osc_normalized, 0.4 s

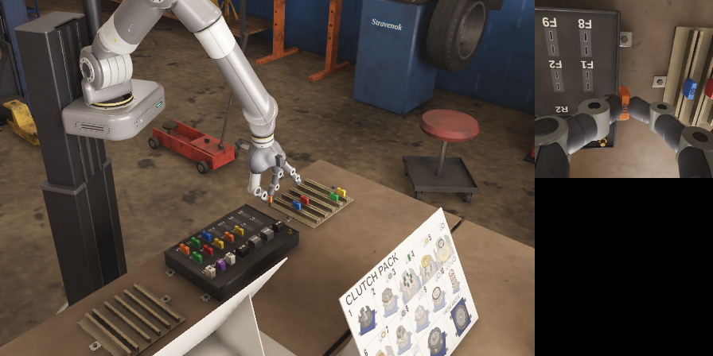R 543 -18 123, 6 10 -99, 44 89 11, 2, tips 0 -13 175, 30 97 176, 0 13 177, -30 105 172. Base. Camera 878 -1318 983, -21 83 -52, 97 26 2

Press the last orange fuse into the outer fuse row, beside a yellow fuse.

[-0.417, -0.373, -0.015, 0.000, 0.000, 0.000, 1.00, 0.000, 0.000, 0.000, 0.000, 0.000, 0.000, 0.000, 0.000, 0.000, 0.000, 0.000, 0.000, 0.000, 0.000, 0.000]
